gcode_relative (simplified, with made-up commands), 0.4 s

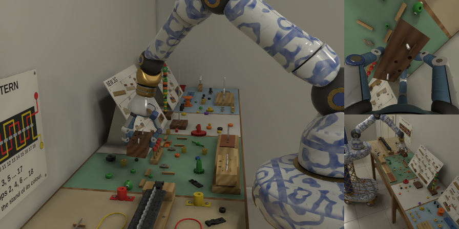R 573 -243 111, 22 2 -98, 97 7 22, 61, tips 0 -49 147, 26 21 145, -26 21 144. Base. Camera 294 818 503, 15 -95 -27, -99 -15 -1

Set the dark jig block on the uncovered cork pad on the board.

G91 G1 X-59.6 Y-84.1 Z8.4 A0.1 B-0.1 C-1.2 S45.9
